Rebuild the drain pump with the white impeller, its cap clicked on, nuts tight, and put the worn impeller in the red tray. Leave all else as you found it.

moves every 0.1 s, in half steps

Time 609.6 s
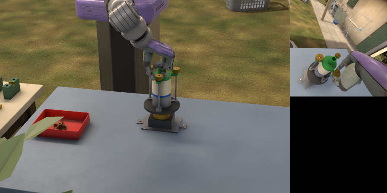C528 R505640544499600500590501545004t515531622i516566623m507533580r491530573l484531563e478589553

R498498501498618499500t501510497i501490498m500499496r500499496l501499496
R498498501498618499500t501512496i502487497m500499496r500499496
R498498501498618499500t501514495i502485497m500499496r500499496
R499498504498618499500t503516494i503483496m500499496r500499496l500501499
R499498504498618501500t503518493i502482495m500500496r500500496l500501499
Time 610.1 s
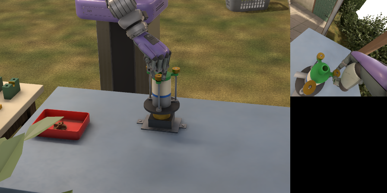C528 R504640544500600502577501437002t514532621i516565623m507532574r492528568l484530558e475589580

R499498504498618501500t504519493i503481495r500500496l500501499
R499496502496610501500t504518493i502481495m500500497l500501499
R499496502496572501500m500501498r500500497
hold
hold
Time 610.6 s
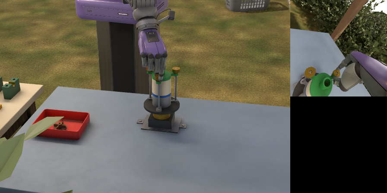C528 R505640544501600500525500403002t514531622i516564623m507533570r492528565l483531556e486590594

R498496501499500502500t505519492r500501497
hold
hold
R498496501500494500500t502510497i501491498r500500499
R498498501500482500500t499500500i501500500r500500501l500500501
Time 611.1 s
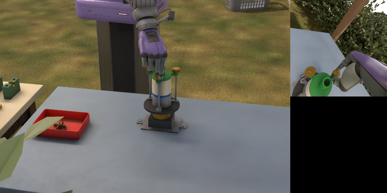C528 R504640544500600500528500404003t515531622i516564623m507533570r492529564l483531556e486589594

R499498502500446500500t499500500i500501500l500500501
R499498502502408501500t499499500l501500500
R498498501500386500500i499500500l501500500
R498498501501380498500t500499500
R499498502501380498500t500496500i500503500m500500501l500500501
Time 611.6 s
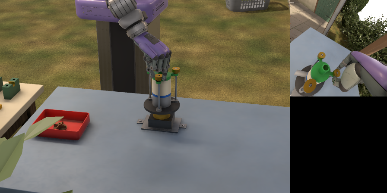C528 R504640544499600500590501457006t515529622i515567623m507533570r492529565l483531556e475589580

R499496502501380498500t500495500i500505500m500500503r500500505l499500502
R498496501502380499500i500504500m500500508r500499506l499500507
R498498501502380499500t501503500i500499500m500503515r499502512l499501514
R499498502502382499500t501505500i500497500
R499498502502388501500i500496500
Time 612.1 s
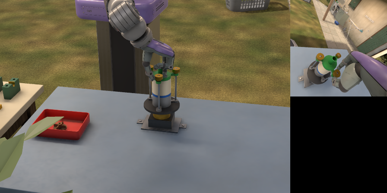C528 R504640544500600499583500556009t515529622i515569623m507535585r491531578l482532569e478589553

R498496501504422501500t500504500i500496500
R499496502504462501500t500503500i500496499
R499498504502490501500t500501500i500498500
R499498502500502500500t501508497i501491498m500500499r500500497l501500499
R499498502500510500500t501516494i502484496m500498496r500499496l501499496
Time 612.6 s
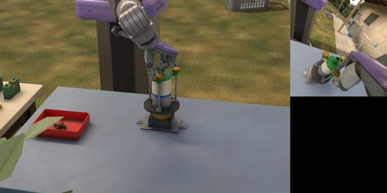C528 R504640544500600500567500574005t515531622i515566623m507536586r491531578l482532570e484589545

R498498501500522500500t502520492i503479495r500499496l502499496
R497498503500558500500m500498496r500499496l502499496
R499498504500594500500m500498496r500499496l502500496
R499498504500614500500m500498496r500499496l501499496
R498498501500620500500m500499496r500499496l501499496
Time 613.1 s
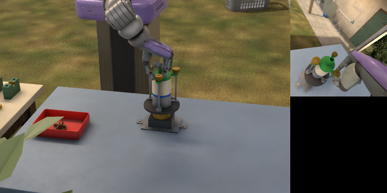C528 R505640544500600501599500516002t515531621i516564622m507532579r492529572l484530563e475589558

R498498501498620499500t502520492i503482495m500499496r500499496l500499496
R498498501498620501500m500499496r500499496
R497498503498618501500m500499496r500499496
R498498501498618499500m500499496r500499496l500501499
R498498501498618499500
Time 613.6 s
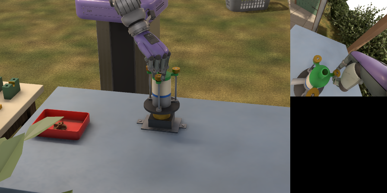C528 R504640544500600502563501422001t516532621i516565623m507531573r492528567l483530558e477589585

R498496501498610501500t502514495i502485496m500500498
R498496501496566501500t500505498i500495499m500500501r500501500l500500501
R498496501496512501500t499500500i500501500r500500501l500499501
R498498501499450502500t499500500m500500502
R498498501502408501500i500501500r500500501
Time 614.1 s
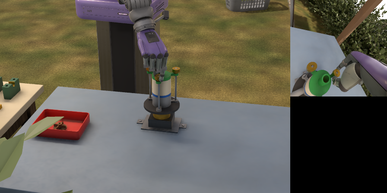C528 R504640544499600500549501413004t515530621i516567623m507531574r492528568l483530559e483589592

R500498500500386500500t500499500
R500498500501380498500t500497500i500502500
R499496502501378498500t500496499i500503500
R499496502501378496500i500503500
R499496502501380496500t500497500i500501500m500501503r500501502l500500502
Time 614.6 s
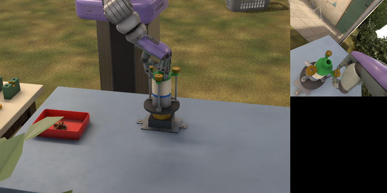C528 R504640544499600499600501497010t515526621i516570623m507531575r492528569l483530559e473589569

R500496500502378499500t500500501i499501500m499505512r499503509l499503512
R500496500502380499500t500503501i499497500
R499496502502388499500i500493500
R499496502502422499500t500504500i500496500r500501502
R499496502502462499500t500504500
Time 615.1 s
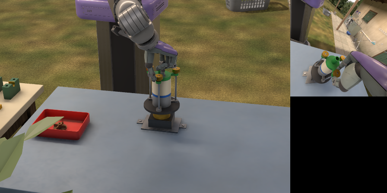C528 R505640544500600500568501573008t515529622i515567623m506536586r491531578l482532570e483589546

Rt500502500i500497500
R499496502500500500500t501509497i502488498m500499498r500499497l501500498
R499496502500510500500t502516494i503480495m501498496r500499496l501499496
R499496502500522500500t502519493i504478494r500499496l502499496
R498498501500558500500t501520493i503477494m500498496r500499496l502499496
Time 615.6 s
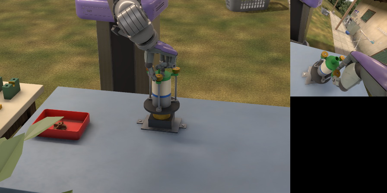C528 R505640544500600500575500567004t516531621i516565623m507534583r491531575l483531566e483589547

R498498501500594500500i503478494m500498496r500499496l501500496
R497496503498614499500m500498496r500499496l501499496
R497498503498618499500t504519492m500499496r500499496l501499496
R498498501498618499500m500499496r500499496l501500496
R498498501498618499500t505518493i503481495m500499496r500499496l500500497
